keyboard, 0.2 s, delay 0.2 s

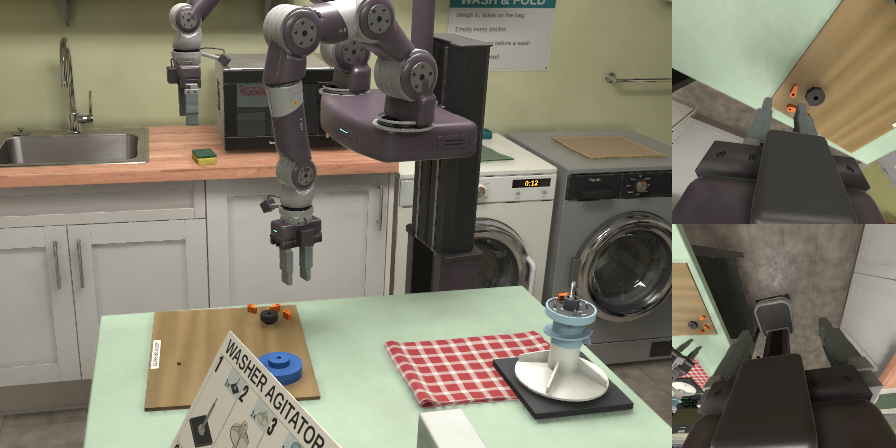R -340 405 1870, -1 100 0, -32 -1 95, 94. L -68 660 1519, 1 100 -1, -83 0 -56, 33. Base. Camera 761, 1 34 94, 100 -2 0

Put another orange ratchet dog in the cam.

L> a10 f16 w5 q1
